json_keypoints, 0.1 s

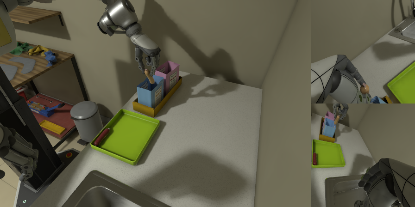R 579 -239 271, 0 0 -100, 70 71 0, 31, tips 15 27 134, 25 74 136, 6 74 135, -11 75 132. L 620 275 228, 0 -2 -100, -100 8 0, 8, tips 16 -34 134, 16 -68 136, 7 -47 77, -11 -44 68. Base. Camera 929 -298 607, -33 69 -64, 91 42 -1
{"right": {"points": [578.8, -238.6, 391.1, 561.1, -256.9, 271.2, 596.8, -220.8, 271.1], "thumb": [14.7, 27.2, 134.1], "index": [24.6, 74.4, 135.7], "middle": [6.4, 74.1, 135.0], "ring": [-11.4, 74.8, 131.5]}, "left": {"points": [620.2, 277.5, 348.2, 606.6, 275.7, 228.2, 634.2, 273.4, 228.3], "thumb": [15.8, -33.6, 134.0], "index": [16.4, -68.1, 135.6], "middle": [6.7, -47.0, 76.7], "ring": [-11.1, -43.8, 68.4]}, "base": [0.0, 0.0, 0.000]}

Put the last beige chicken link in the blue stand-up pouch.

{"right": {"points": [578.9, -238.0, 391.4, 561.3, -256.6, 271.5, 597.0, -220.5, 271.4], "thumb": [14.5, 27.6, 134.1], "index": [24.6, 74.4, 135.6], "middle": [6.4, 73.7, 135.0], "ring": [-11.4, 74.3, 131.5]}, "left": {"points": [608.8, 329.3, 348.2, 598.6, 327.2, 228.3, 618.5, 325.6, 228.3], "thumb": [15.7, -36.5, 133.3], "index": [16.5, -65.5, 135.0], "middle": [6.5, -46.7, 77.1], "ring": [-11.1, -43.9, 68.3]}, "base": [0.0, 0.1, 0.000]}
